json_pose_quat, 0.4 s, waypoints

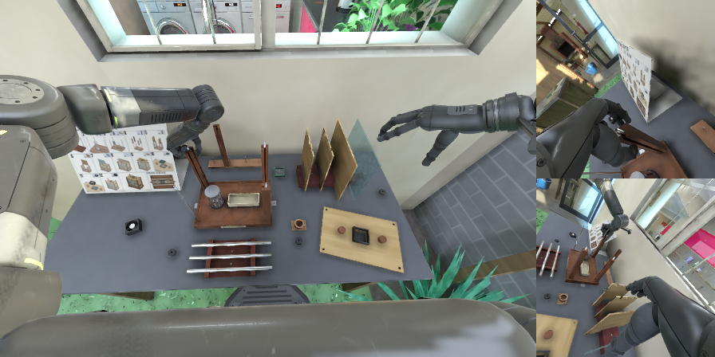R 386 -346 374, 12 17 -98, 56 80 21, 96, tips 15 -12 123, 21 106 124, 4 106 125, -13 107 122, -28 104 102. L 527 248 234, 0 4 -100, -3 -100 -4, 39, tips 15 -20 124, 24 -74 126, 6 -74 126, -10 -40 66, -21 -39 59. Base. Head -2 54. Camera 67 -4 710, 58 -2 -81, -3 -100 0
{"right": {"position": [0.386, -0.346, 0.374], "rotation": [0.033, 0.298, 0.949, 0.100], "gripper": 0.096, "thumb": [0.015, -0.012, 0.123], "index": [0.021, 0.106, 0.124], "middle": [0.004, 0.106, 0.125], "ring": [-0.013, 0.107, 0.122], "little": [-0.028, 0.104, 0.102]}, "left": {"position": [0.527, 0.248, 0.234], "rotation": [0.018, -1.000, 0.013, 0.001], "gripper": 0.039, "thumb": [0.015, -0.020, 0.124], "index": [0.024, -0.074, 0.126], "middle": [0.006, -0.074, 0.126], "ring": [-0.010, -0.040, 0.066], "little": [-0.021, -0.039, 0.059]}, "base": [0.000, 0.000, 0.000], "head": [-0.034, 0.941]}

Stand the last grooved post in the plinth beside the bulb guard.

{"left": {"position": [0.536, 0.243, 0.274], "rotation": [0.019, -0.998, 0.054, 0.000], "gripper": 0.040, "middle": [0.006, -0.074, 0.125], "little": [-0.022, -0.040, 0.059]}, "head": [-0.035, 0.941]}
